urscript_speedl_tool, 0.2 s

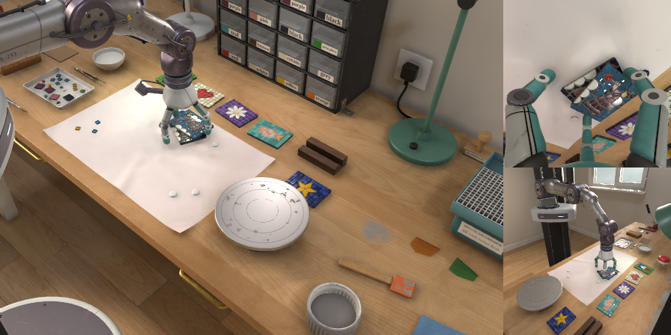R -141 781 944, 0 100 0, 61 0 79, 97, tips 0 -52 124, 49 28 123, -49 28 124. Camera 1561, 2 69 72, 100 -2 0

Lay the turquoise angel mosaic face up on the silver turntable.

speedl(in_tool([0.000, 0.004, -0.037, 0.00, 0.00, 0.00]), a=5)
rq_move(79)
set_thumb([0.000, 0.000, 0.000])
set_index([0.000, 0.000, 0.000])
set_middle([0.000, 0.000, 0.000])
